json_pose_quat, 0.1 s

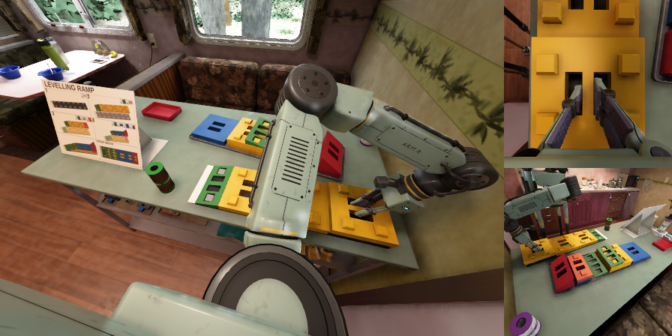R 551 -259 50, 0 38 -93, 100 1 1, 17. Base. Head 14 50. Camera 231 18 544, 62 15 -77, 24 -97 0
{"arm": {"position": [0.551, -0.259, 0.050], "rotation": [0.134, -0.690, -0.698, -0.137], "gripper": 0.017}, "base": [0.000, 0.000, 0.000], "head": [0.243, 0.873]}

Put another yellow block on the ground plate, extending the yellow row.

{"arm": {"position": [0.551, -0.258, 0.040], "rotation": [0.133, -0.690, -0.698, -0.137], "gripper": 0.000}}
